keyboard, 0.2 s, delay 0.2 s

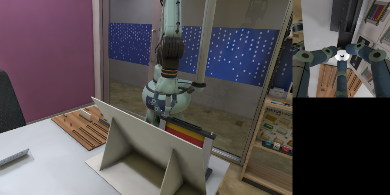R 94 294 646, 0 100 1, -85 0 -53, 18, tips 0 -16 146, 17 7 146, -13 9 146. Base. Camera 491, 2 34 94, 100 -7 0

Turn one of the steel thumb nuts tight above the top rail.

> e14 x15
